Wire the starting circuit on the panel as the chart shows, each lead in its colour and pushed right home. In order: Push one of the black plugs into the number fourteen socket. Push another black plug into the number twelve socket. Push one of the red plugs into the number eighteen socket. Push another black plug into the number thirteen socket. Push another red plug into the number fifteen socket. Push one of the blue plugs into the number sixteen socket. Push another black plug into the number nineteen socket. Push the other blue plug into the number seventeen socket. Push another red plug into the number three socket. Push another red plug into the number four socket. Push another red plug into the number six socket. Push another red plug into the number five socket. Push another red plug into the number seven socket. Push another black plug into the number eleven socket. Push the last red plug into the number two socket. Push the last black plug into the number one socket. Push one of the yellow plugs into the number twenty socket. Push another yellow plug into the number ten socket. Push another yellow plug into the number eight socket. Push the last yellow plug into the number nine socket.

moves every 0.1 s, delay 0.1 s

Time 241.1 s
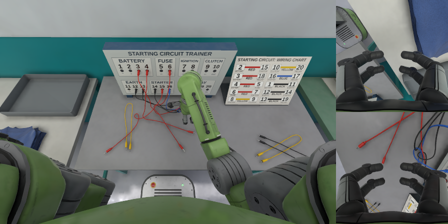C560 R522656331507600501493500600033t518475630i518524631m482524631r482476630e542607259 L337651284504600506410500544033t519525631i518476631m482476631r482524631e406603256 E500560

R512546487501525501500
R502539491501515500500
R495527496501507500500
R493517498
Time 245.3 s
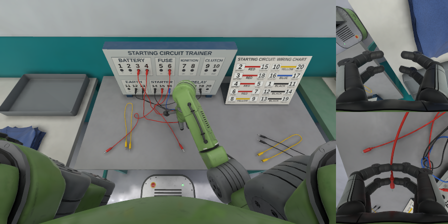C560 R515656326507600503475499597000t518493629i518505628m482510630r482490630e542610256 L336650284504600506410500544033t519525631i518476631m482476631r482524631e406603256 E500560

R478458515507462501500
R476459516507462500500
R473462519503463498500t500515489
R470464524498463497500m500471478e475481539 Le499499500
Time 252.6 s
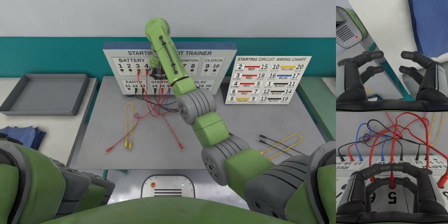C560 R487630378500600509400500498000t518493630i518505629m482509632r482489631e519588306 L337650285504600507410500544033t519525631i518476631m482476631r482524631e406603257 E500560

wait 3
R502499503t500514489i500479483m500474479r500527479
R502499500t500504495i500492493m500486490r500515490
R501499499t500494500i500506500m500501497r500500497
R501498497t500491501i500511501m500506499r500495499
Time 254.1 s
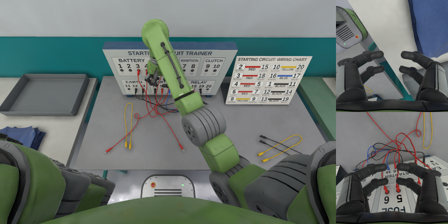C560 R488621355501599511403499524017t518483630i518517630m482517630r482484630e523587286 L337650284504600506410501544033t519525631i518476631m482476631r482524631e407603256 E500560

R513521463502538504500t500492500i500508500m500508500r500492500
R515525468504538506500
R516527472501538504500
R516527475496539501500
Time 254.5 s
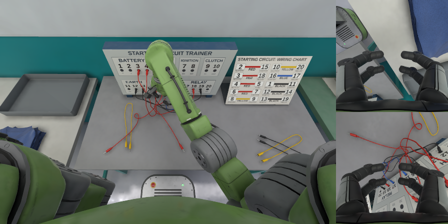C560 R492628340501599514429491569029t518477631i518522630m482522630r482478630e530596271 L337651284504600506410501544033t519525631i518476631m482476631r482524631e406602256 E500560

R515527478494538500500
R515528478496538501500
R515528478496538500500
R515527478495538499500
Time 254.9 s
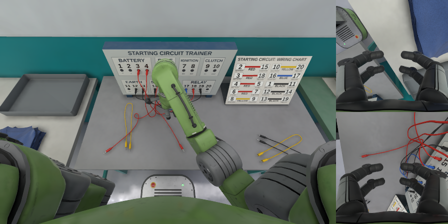C560 R498640331505600507475495597033t518475630i518524630m482524630r482476630e534602264 L337651284504600506410501544033t519525631i518476631m482476631r482524631e406603256 E500560

R515528479496538499500
R515530479498538500500
R514532479499538501500
R513534480500537501500
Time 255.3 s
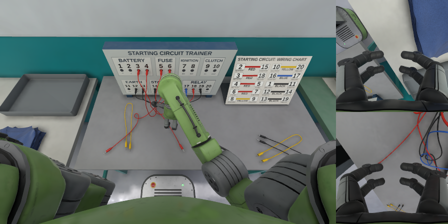C560 R504651322507600498529499596033t518475630i518524630m482524630r482476630e538605258 L337650284504600506410501544033t519525631i518476631m482476631r482524631e406603256 E500560

R513538480500537500500
R513541480500537500500
R512540479500532500500
R510535479501525500500
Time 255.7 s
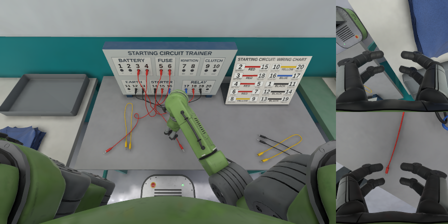C560 R509667314505600495573500568033t518475630i518524630m482524630r482476630e543609250 L337651284504600506410501544033t519525631i518476631m482476631r482524631e406603256 E500560

R508525483501515500500
R506516487
R503508493
hold
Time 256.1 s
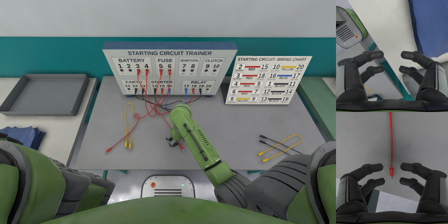C560 R512678308504600494588499548033t518475630i518524630m482524630r482476630e547612244 L336650284504600506410500544033t519525631i518476631m482476631r482524631e406603256 E500560

hold
hold
hold
R502505496506498494500t500504500i500498500m500498500r500502500
R502512492511497488500t500506500i500496500m500495500r500504500
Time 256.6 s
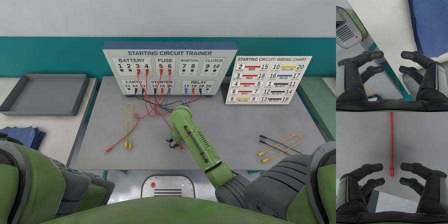C560 R512679307504600494588500548033t518475630i518524630m482524630r482476630e547612243 L336651284504600506410500544033t519525631i518476631m482476631r482524631e406603256 E500560

R503516489514497485500i500496500
R502515490514497486500t500503500i500496500m500495500r500504500
R502513493509498491500t500502500i500496500m500495500r500504500
R501511498i500496500m500495500r500504500
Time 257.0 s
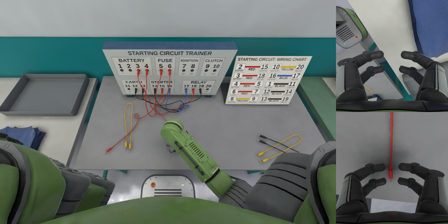C560 R514685304522597512583475550024t518481630i518521630m482520630r482480630e551615240 L336650284504600506410500544033t519525631i518476631m482476631r482524631e406603257 E500560

R501508500t500502500i500496500m500495500r500504500
R501506499t500503500i500496500m500495500r500504500
Rt500503500i500496500m500495500r500504500
R499501498t500504500i500496500m500495500r500504500
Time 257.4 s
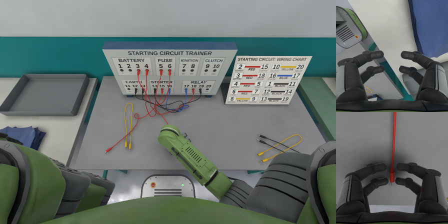C560 R514688304525596515582471549017t518483631i518516630m482514630r482484630e551616239 L336651284504600506410500544033t519525631i518476631m482476631r482524631e406603256 E500560

R498500498t500504500i500496500m500495500r500504500
R498500498t500504500i500496500m500501500r500504500
R498500498t500504500i500496500r500504500
R498499497500500501500t500497500i500504500m500505500r500496500
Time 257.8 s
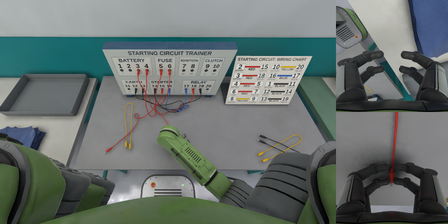C560 R513688303525596515582471549007t518488631i518511630m482510631r482488630e551616240 L336650284504600506410500544033t519525631i518476631m482476631r482524631e406603256 E500560

R499497498497500506500t500492500i500508500m500509500r500491500
R501495500493500511500m500507500r500492500
R500496505487500514500m500504500
R498497509483500515500
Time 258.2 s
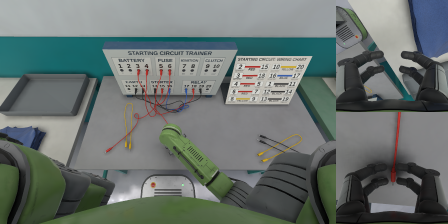C560 R512688303518598510584480551018t518483631i518516630m482518631r482483630e551615239 L337651284504600506410501544033t519525631i518476631m482476631r482524631e406603256 E500560

R498501509488500511500
R500506504t500504500i500498500m500497500r500503500
R500510499t500504499i500498499m500497499r500503499
R501509499500501500500t500507497i500491496m500491496r500509496
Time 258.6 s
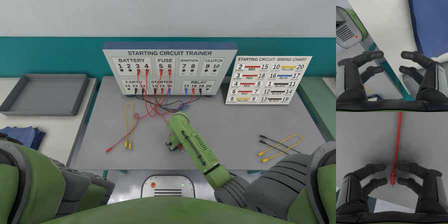C560 R511688305503600494585500552020t518482631i518518630m482519631r482482630e548615243 L337651284504600506410501544033t519525631i518476631m482476631r482524631e406603256 E500560

R501506499t500503500i500496500m500496500r500504500
Rt500502501m500496501r500503501
Ri500498503m500502502r500497502
Rt500501502
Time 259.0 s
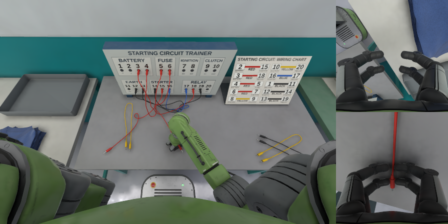C560 R510690306503600494586501552008t518488629i518512629m482513630r482488629e547616244 L336651284504600507410500544033t519525631i518476631m482476631r482524631e406603257 E500560

Rt500502502i500497502
Rt500503501i500496501
Rt500503501i500496501
Rt500503501i500496501
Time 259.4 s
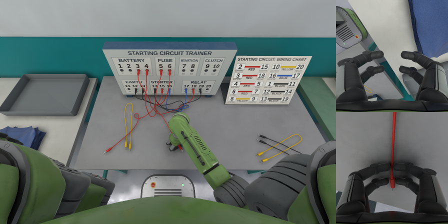C560 R510690306503600495586500552003t518490630i518510630m482515631r482485630e547616243 L336651284504600507410500544033t519525631i518476631m482476631r482524631e406603257 E500560

R502503498i500496501
Rt500503501i500496501
Ri500495500
Rt500501500i500499500
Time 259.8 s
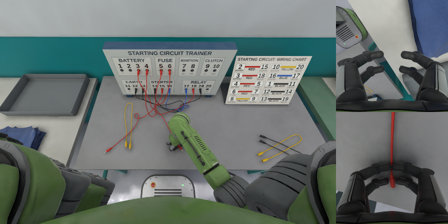C560 R510690306503600495586500552000t518492630i518508630m482515631r482485630e547616243 L336651284504600507410500544033t519525631i518476631m482476631r482524631e406603257 E500560

Rt500506495i500489493m500489494r500511494
Rt500512490i500480485m500479486r500521487
Rt500517487i500474479m500474481r500526482
Rm500477483r500524483
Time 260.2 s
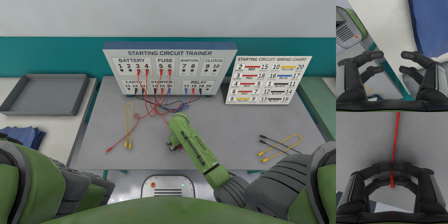C560 R510690306503600495586500552000t518493629i518507629m482511628r482488629e547616243 L337651284504600506410500544033t519525631i518476631m482476631r482524631e406603257 E500560

hold
R502501498
R502491498e501505499 Le500499500
R502478498500498499500i500474480m500476483
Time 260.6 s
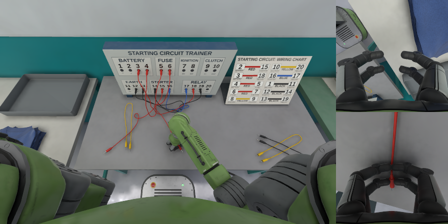C560 R510690306503600494586501552000t518493629i518507629m482511628r482488629e547616243 L337650284504600506410500544033t519525631i518476631m482476631r482524631e406603257 E500560

R501463500500489500500e500496500
R501453503499478500500t500517487e498492503
R502452509499469500500i500474479r500525482
R503455515500464499500
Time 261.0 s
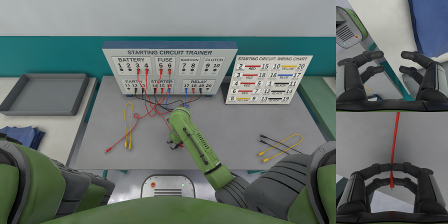C560 R511676306504600495577501564000t518493630i518506629m482510629r482488629e548614242 L336650284504600506410501544033t519525631i518476631m482476631r482524631e406601256 E500560

R505460521500462499500
R505465524499462499500m500476482
R505468525499462499500i500474479
R505471524500462499500
